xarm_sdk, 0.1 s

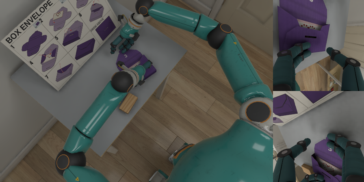R 648 -156 832, 10 59 -80, -10 -80 -59, 40, tips 0 -29 146, 12 30 147, -12 28 147. L 490 -160 851, 11 -58 -81, -3 -82 58, 39, tips 0 29 145, 12 -28 147, -12 -26 146. Base. Camera 258 116 1748, 21 -21 -96, -70 -71 0
right.set_servo_cartesian([648.3, -156.2, 832.4, -143.5, -1.1, -7.8])
right.set_gripper_position(273)
right.move_thumb(0.0, -28.5, 145.7)
right.move_index(11.5, 29.6, 146.7)
right.move_middle(-11.5, 28.4, 146.5)
left.set_servo_cartesian([489.8, -159.9, 851.0, 144.5, -5.8, 2.2])
left.set_gripper_position(263)
left.move_thumb(0.0, 29.0, 145.4)
left.move_index(11.5, -27.6, 146.8)
left.move_middle(-11.5, -26.4, 146.3)
base.move(0.0, 0.0, 0.0)

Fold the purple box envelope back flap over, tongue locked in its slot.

right.set_servo_cartesian([652.2, -156.1, 829.4, -143.5, 1.4, -7.8])
right.set_gripper_position(270)
right.move_thumb(0.0, -28.9, 146.0)
right.move_index(11.5, 28.3, 146.6)
right.move_middle(-11.5, 28.2, 146.6)
left.set_servo_cartesian([491.6, -159.5, 843.8, 144.4, -6.0, 2.2])
left.set_gripper_position(322)
left.move_thumb(0.0, 28.9, 145.0)
left.move_index(11.5, -27.3, 146.8)
left.move_middle(-11.5, -45.4, 148.3)
base.move(0.1, 0.0, 0.0)
